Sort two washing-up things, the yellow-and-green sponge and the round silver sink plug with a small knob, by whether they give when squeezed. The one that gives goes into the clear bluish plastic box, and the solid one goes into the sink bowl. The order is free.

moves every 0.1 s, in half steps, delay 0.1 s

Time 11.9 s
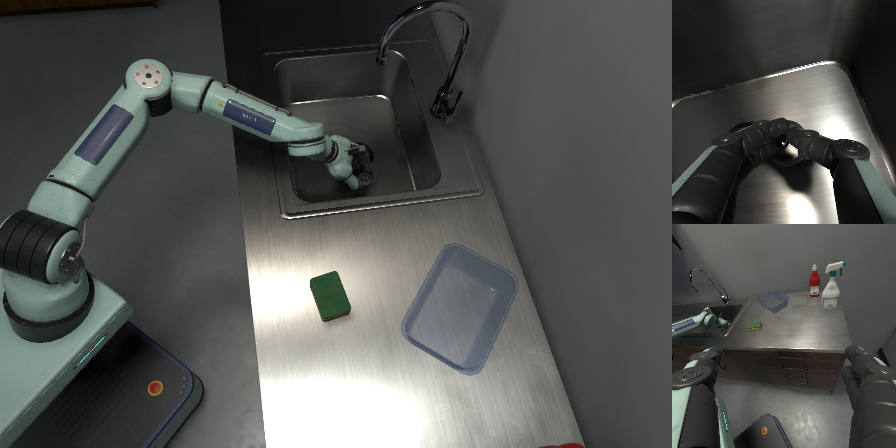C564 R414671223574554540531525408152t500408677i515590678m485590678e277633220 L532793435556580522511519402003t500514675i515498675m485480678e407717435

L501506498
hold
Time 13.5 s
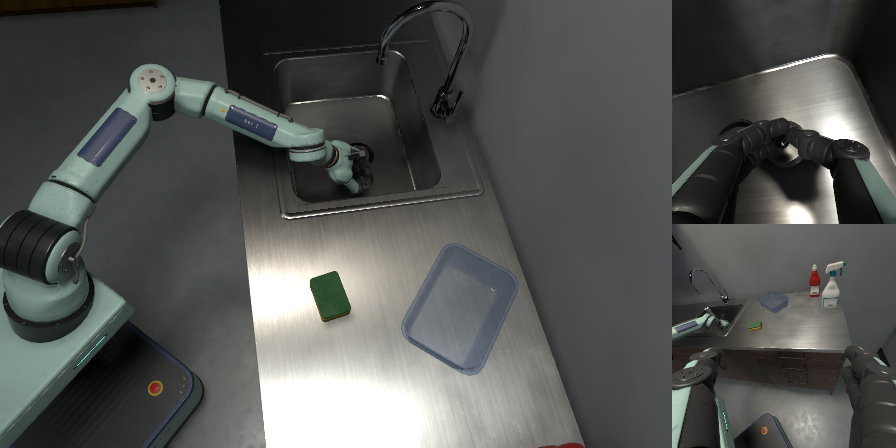C564 R414671223574554540531525408152t500408677i515590678m485590678e277633220 L532797435556580522511519403003t500515676i515498675m485480678e408721435

hold
Lt500495498m500509497
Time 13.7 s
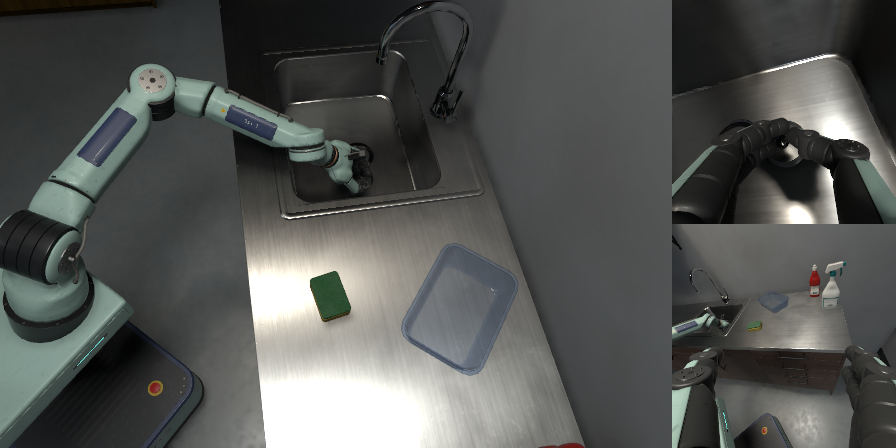C564 R414671223574554540531525408152t500408677i515590678m485590678e277633220 L532797435556580522511519403003t500515676i515498675m485480678e408721435

Lt500498499m500503499
Lt500501500m500499500
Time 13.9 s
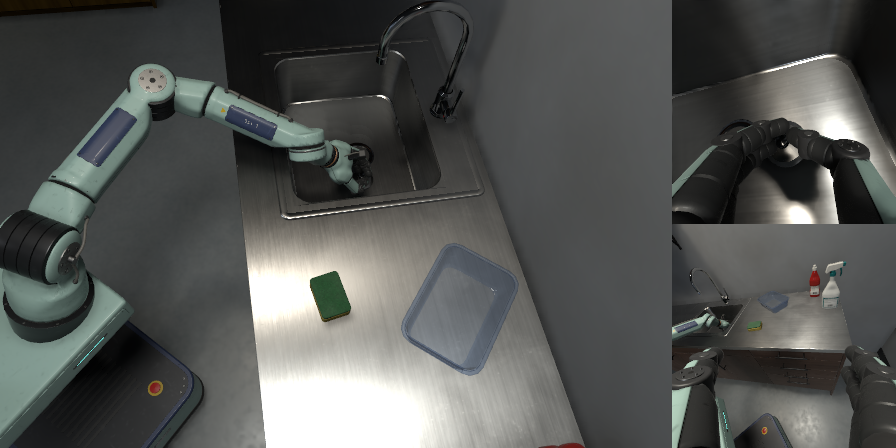C564 R414671223574554540531525408152t500408677i515590678m485590678e277633220 L532797435556580522511519402004t500515676i515498675m485480678e408721435

Li500499500
Lt500501500i500498500m500499500
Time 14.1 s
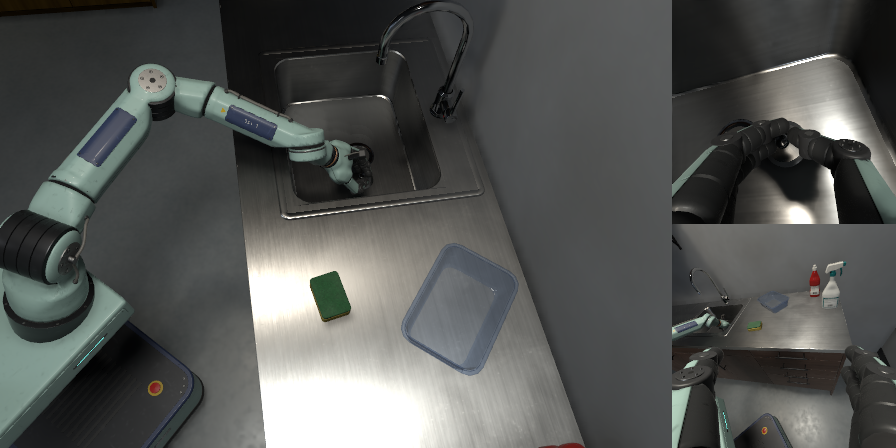C564 R414671223574554540531525408152t500408677i515590678m485590678e277633220 L532797435556580522511519402005t500516676i515498675m485479678e408721435

Lm500499500
Lt500503500i500496500m500497500
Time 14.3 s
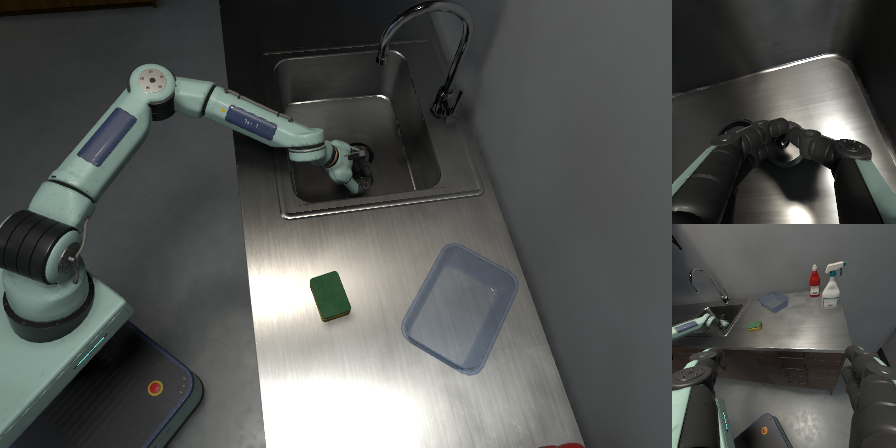C564 R414671223574554540531525408152t500408677i515590678m485590678e277633220 L532797435556580522511519402007t500517676i515497675m485478678e408721435

L500500500t500508500i500489502m500494500
Lt500508500i500484503
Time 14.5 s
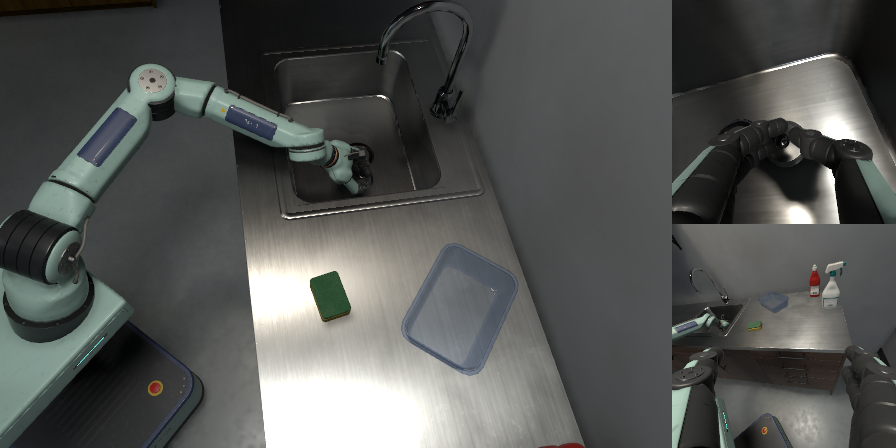C564 R414671223574554540531525408152t500408677i515590678m485590678e277633220 L532797435556580522511519402008t500517676i515496675m485478678e408721435

Lt500505501i500485503m500497500
Lm500501500
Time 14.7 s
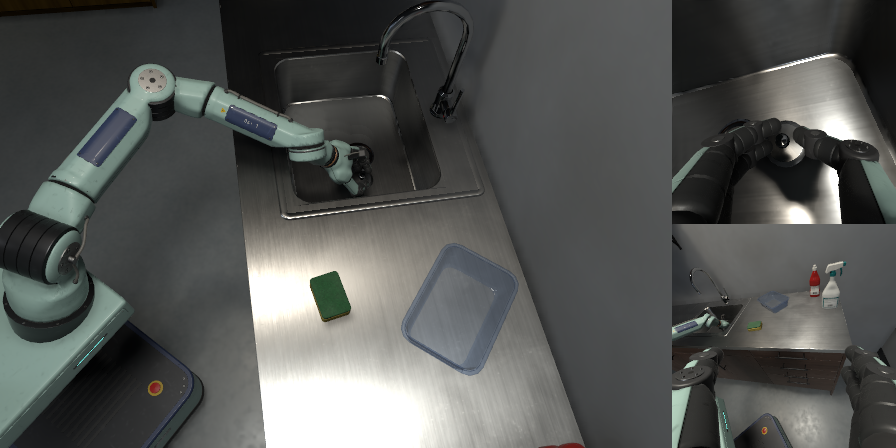C564 R414671223574554540531525408152t500408677i515590678m485590678e277633220 L532797435556580522511519402023t500524676i515485677m485473678e408721435

Li500495501
Lm500503500
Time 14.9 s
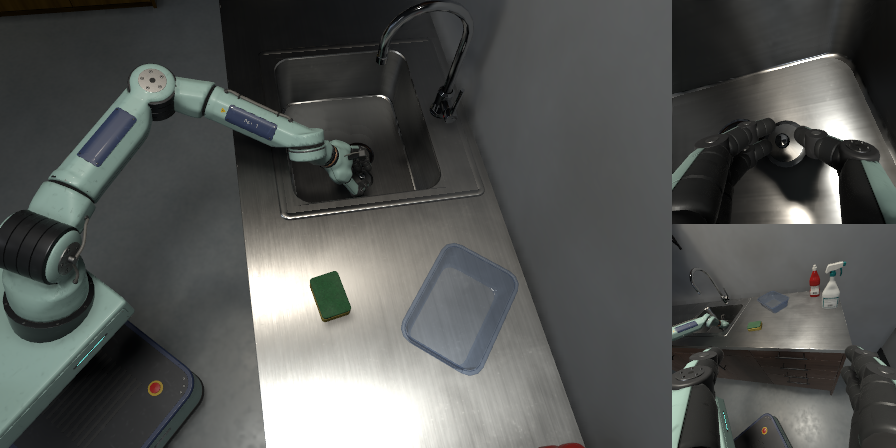C564 R414671223574554540531525408152t500408677i515590678m485590678e277633220 L532797435556580522511519402026t500525677i515479678m485474678e408721435

hold
Li500499500m500502500
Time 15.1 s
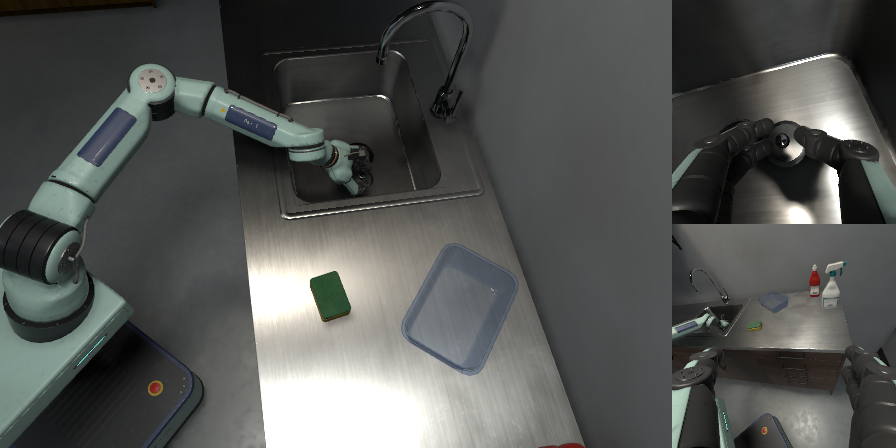C564 R414671223574554540531525408152t500408677i515590678m485590678e277633220 L532797435556580522511519402026t500524677i515478678m485475678e408721435

hold
Lm500501500
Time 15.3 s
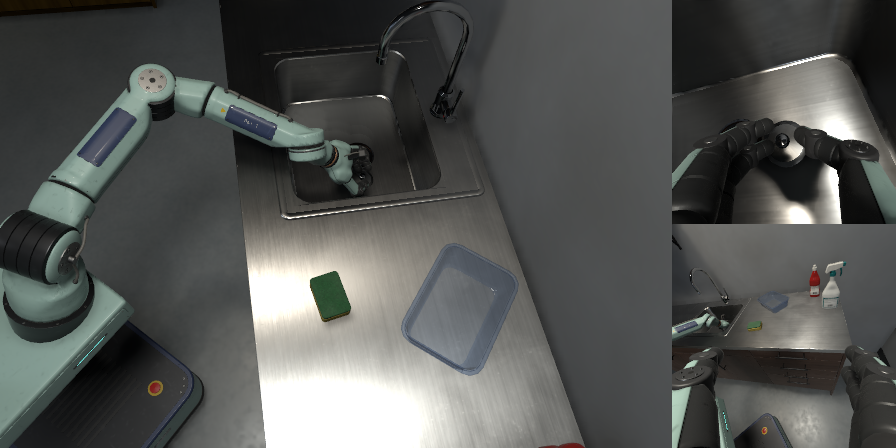C564 R414671223574554540531525408152t500408677i515590678m485590678e277633220 L532797435556580522511519402025t500524677i515478678m485476678e408721435

hold
L498484501
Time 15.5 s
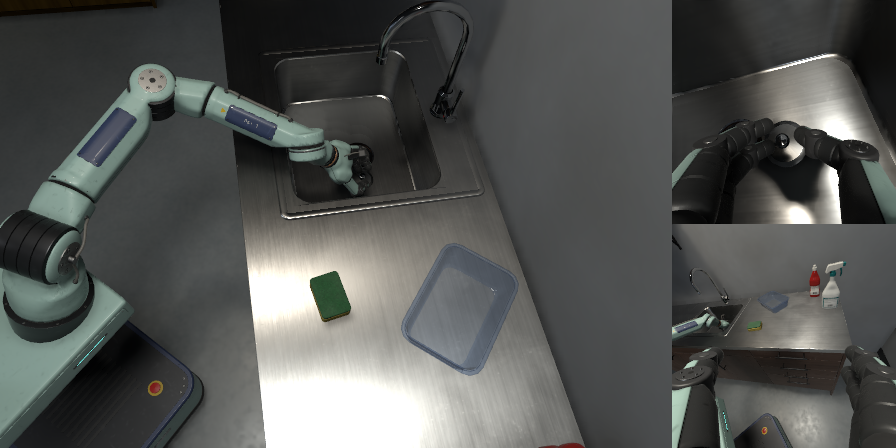C564 R414671223574554540531525408152t500408677i515590678m485590678e277633220 L532797435556580522511519402025t500524677i515477678m485476678e408721435

L496460499
L488434495500504500500
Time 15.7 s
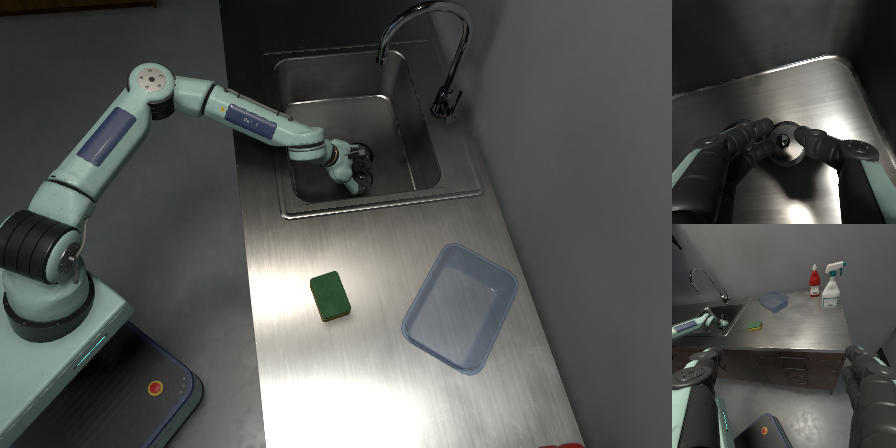C564 R414671223574554540531525408152t500408677i515590678m485590678e277633220 L532795435556579522511519402025t500525677i515477678m485477678e408720435

L479418492498510501500
L468408491496516501500
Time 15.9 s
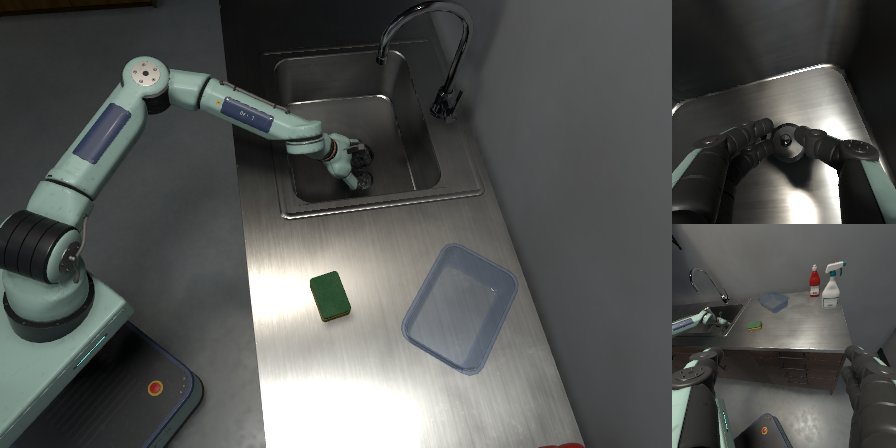C564 R414671223574554540531525408152t500408677i515590678m485590678e277633220 L531787434557579521509519402025t500525677i515477678m485477678e406716435

L462404486494522502500
L458404486494526502500t500504500i500496500m500497500
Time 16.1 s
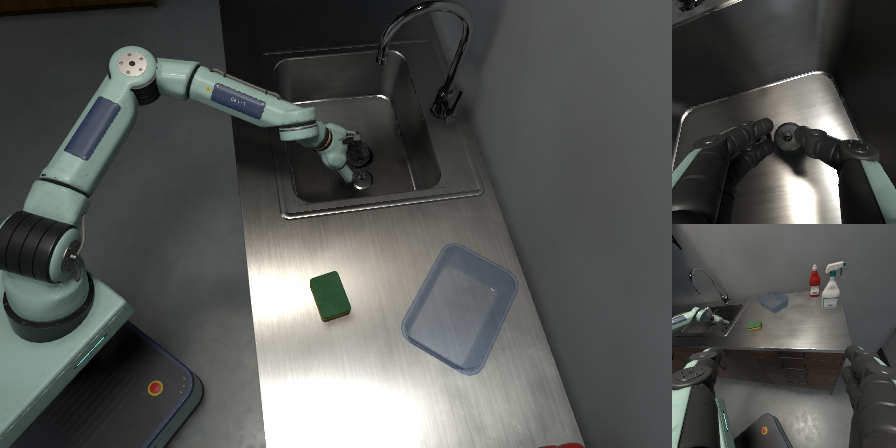C564 R414671223574554540531525408152t500408677i515590678m485590678e277633220 L527777433558580516503518402025t500525677i515477678m485477678e402709436

L456404486494528502500t500507500i500493500m500493500
L455404484494528502500t500510500i500490500m500490500e445464504
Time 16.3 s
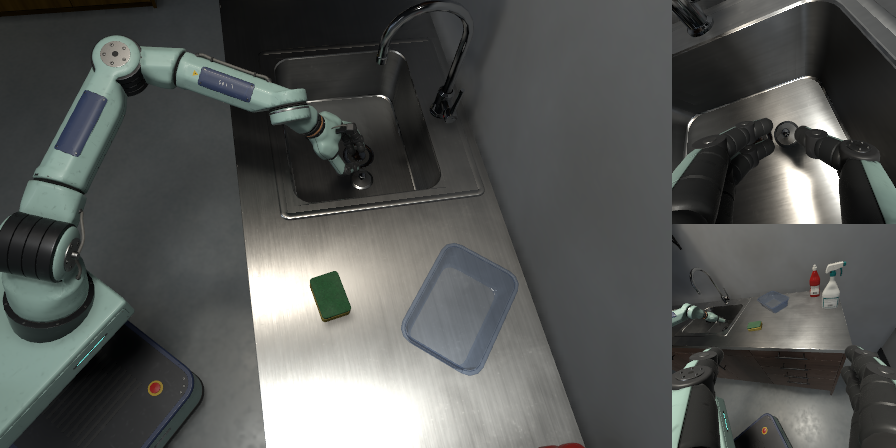C564 R414671223574554540531525408152t500408677i515590678m485590678e277633220 L524770432559580511496517401026t500525677i515477678m485476678e396704437

L457404482494528502500t500511500i500489500m500489500e451470503
L456410474494528502500t500511500i500488500m500488500e458474500
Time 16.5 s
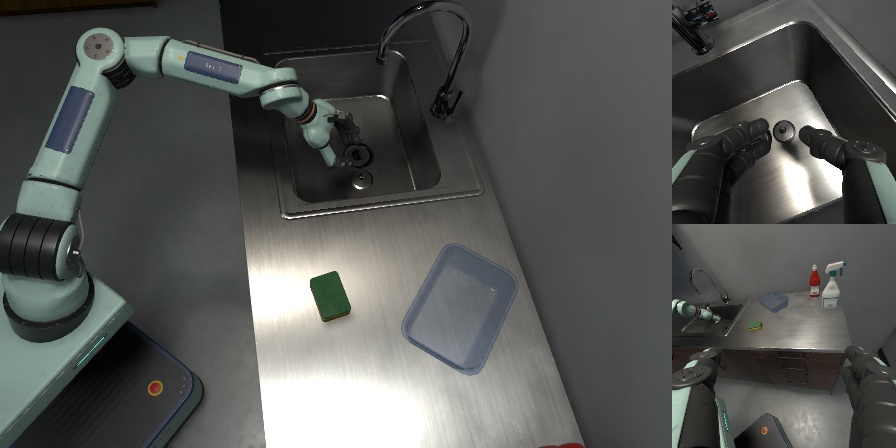C564 R414671223574554540531525408152t500408677i515590678m485590678e277633220 L518757429559581502484515402041t500533677i515470678m485469678e390699437

L459416460494528502500t500511500i500488500m500488500
L464432438492528502500t500511500i500488500m500488500
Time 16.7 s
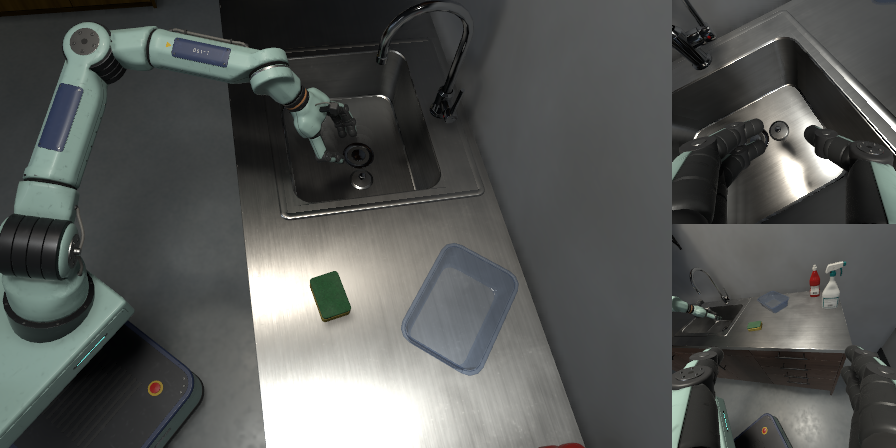C564 R414671223574554540531525408152t500408677i515590678m485590678e277633220 L513748426559581495475513404055t500539677i515462678m485462678e385696438

L471450419492530502500t500512500i500488500m500488500
L479472406494530502500t500512500i500488500m500488500
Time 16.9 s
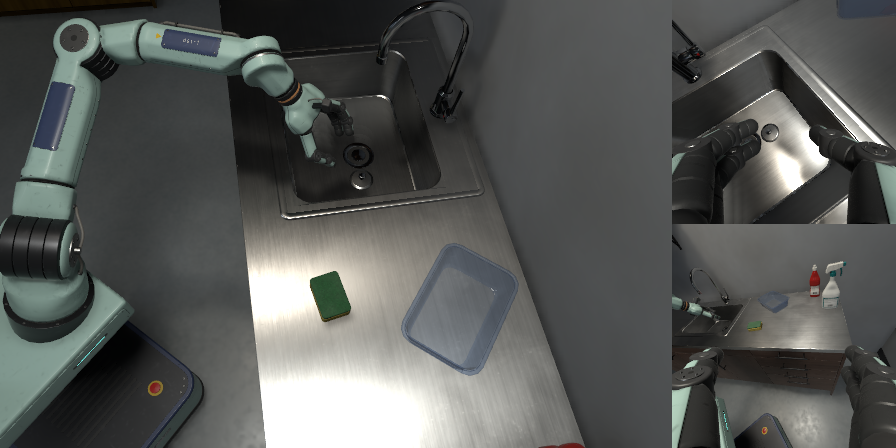C564 R414671223574554540531525408152t500408677i515590678m485590678e277634220 L510741419557581488465511407068t500546677i515455678m485455678e382693437

L488488399494528502500t500512500i500488500m500488500e515504500
L492496394494528502500e523514501
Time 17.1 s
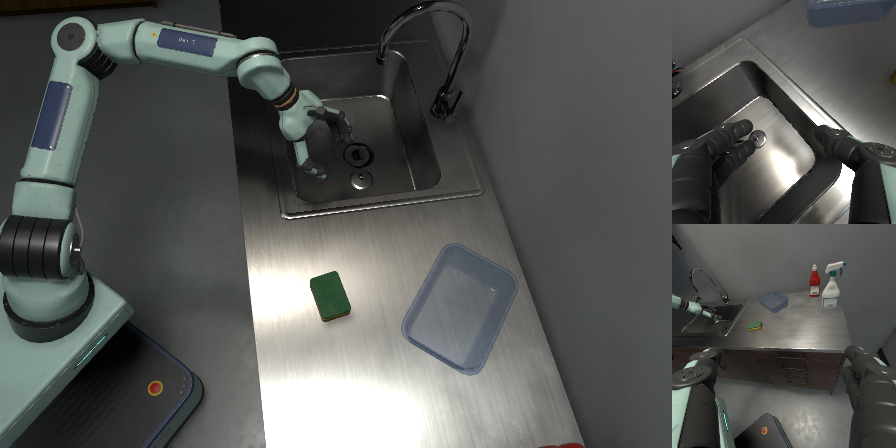C564 R414671223574554540531525408152t500408677i515590678m485590678e277634220 L507739409555581481456509411083t500554677i515448678m485448678e382692437

L492500394494528502500e528518502
L491500396494528502500
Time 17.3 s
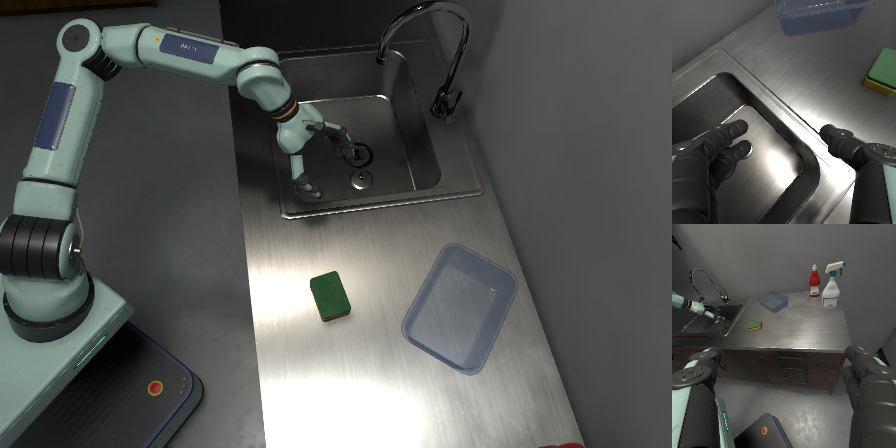C564 R414671223574554540531525408152t500408677i515590678m485590678e277633220 L507739397553581474447508416094t500559677i515443678m485443678e384693437

L491500396494528502500
L493500395494528502500i500499500
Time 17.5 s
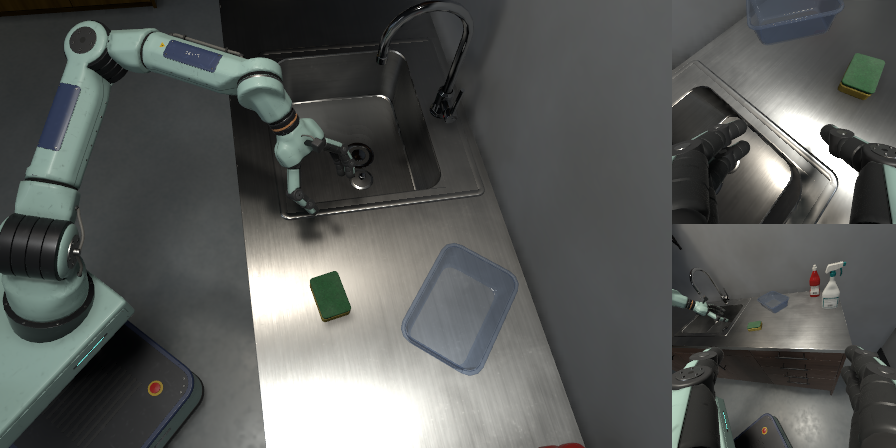C564 R414671223574554540531525408152t500408677i515590678m485590678e277633220 L506739386549581468439506421095t500560677i515442678m485442678e387694437

L494500397494528502500e546514492
L492500398494526502500e550516491
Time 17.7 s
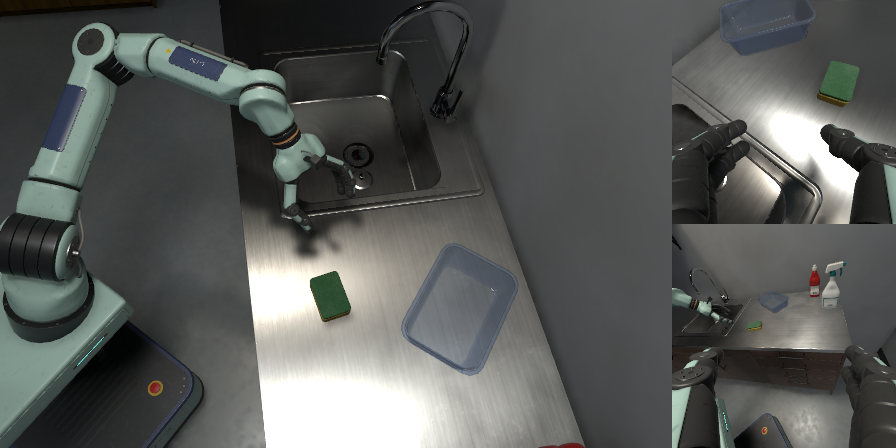C564 R414671223574554540531525408152t500408677i515590678m485590678e277633220 L505739375545580462431504428095t500560677i515442678m485442678e391695436

L492500400494526502500e550518491
L495500408494524502500
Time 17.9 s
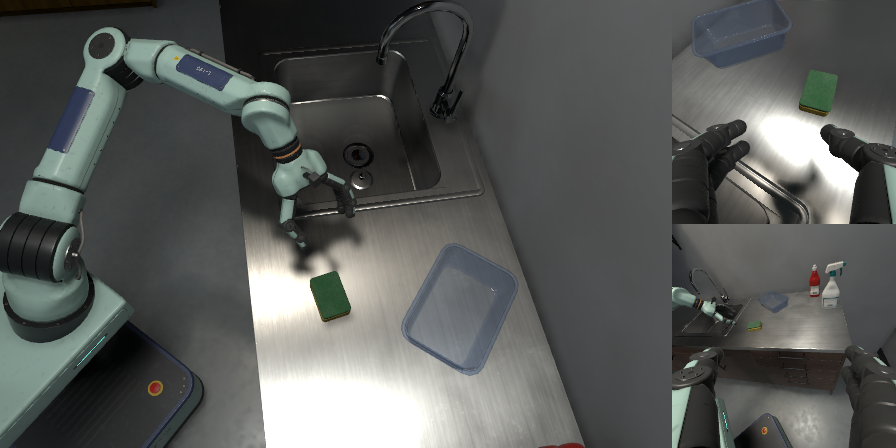C564 R414671223574554540531525408152t500408677i515590678m485590678e277633220 L504739367542580457426503433096t500560677i515442678m485442678e396696435

L494502418494522502500
L495500430496518501500
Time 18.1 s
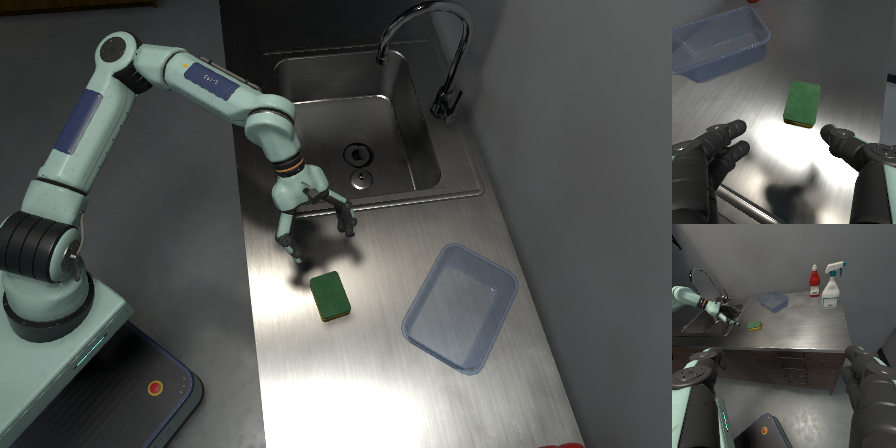C564 R414671223574554540531525408152t500408677i515590678m485590678e277633220 L503739355536579451419501441096t500560677i515442678m485442678e401697434

L495500443496516501500
L496500461498510501500
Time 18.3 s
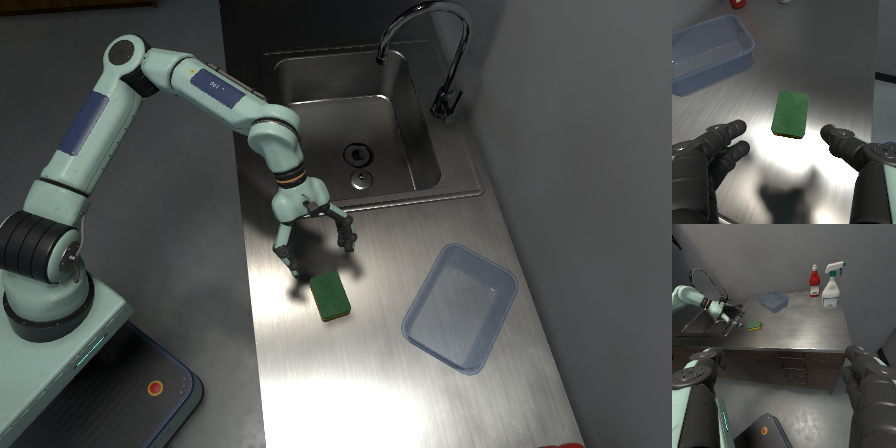C564 R414671223574554540531525408152t500408677i515590678m485590678e277633220 L503739349534579449416500445096t500560677i515442678m485442678e406698432

L499500484
L499498496499502498500
